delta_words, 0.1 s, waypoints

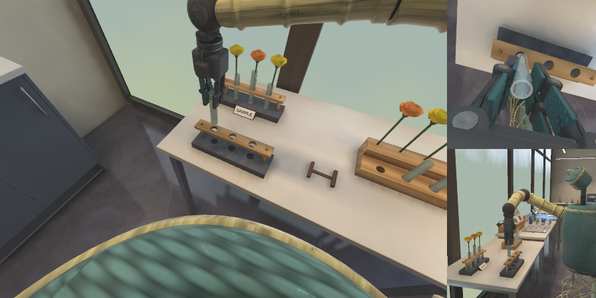R -32 373 492, 1 100 0, 88 -1 -48, 21. Camera 601, 0 79 62, 100 0 0

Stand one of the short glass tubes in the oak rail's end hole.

R left 2 down 18 near 3 tipaway 0 close 21
